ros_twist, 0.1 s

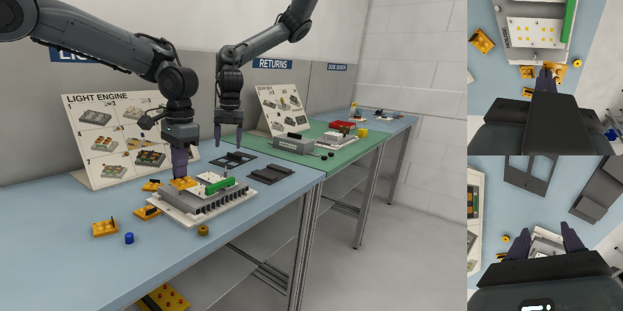R 292 -183 114, 0 0 -100, -81 -59 0, 61. L 186 104 123, 0 0 -100, -99 15 0, 1. Base. Camera -316 488 381, 62 -72 -32, -74 -67 5

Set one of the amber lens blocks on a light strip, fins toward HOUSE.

right_twist: {linear: {x: 0.000, y: 0.000, z: 0.000}, angular: {x: 0.00, y: 0.00, z: 0.00}}
right_gripper: {position: 0.061}
left_twist: {linear: {x: 0.037, y: -0.187, z: -0.066}, angular: {x: -0.04, y: -0.02, z: 0.31}}
left_gripper: {position: 0.000}
cmd_vel: {linear: {x: 0.000, y: 0.000}, angular: {z: 0.00}}
